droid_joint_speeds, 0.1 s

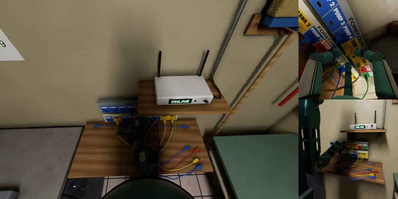R joints 2 -13 122 41 -56 27, 527 47 1070, 99 -4 -10, 2 -87 50, 37, tips 0 -28 152, 23 13 152, -23 13 152. Torso joints 779. Base. Camera 110 -2 1678, 68 -2 -73, -3 -100 0

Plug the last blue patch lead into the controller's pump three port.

[-0.42, 0.34, 0.35, -0.29, -0.88, 0.74, 0.73, 0.000, 0.000, 0.000, 0.000, 0.000, 0.000, 0.000, 0.000, 0.000, 0.000, 0.000, 0.000, 0.00]
